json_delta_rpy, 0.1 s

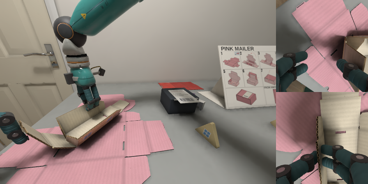R 508 -143 855, 1 0 -100, -98 -20 -1, 0, tips 0 -9 144, 12 5 144, -12 6 144. L 430 46 872, 7 -39 -92, 18 -90 40, 48, tips 0 33 146, 12 -32 147, -12 -32 147. Base. Head -45 25. Camera 172 -65 1050, 64 -64 -42, -71 -71 0

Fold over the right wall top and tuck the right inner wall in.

{"left": {"position": {"x": 2.4, "y": -11.4, "z": 7.2}, "rotation": {"roll": 2.3, "pitch": 0.2, "yaw": 0.0}}}
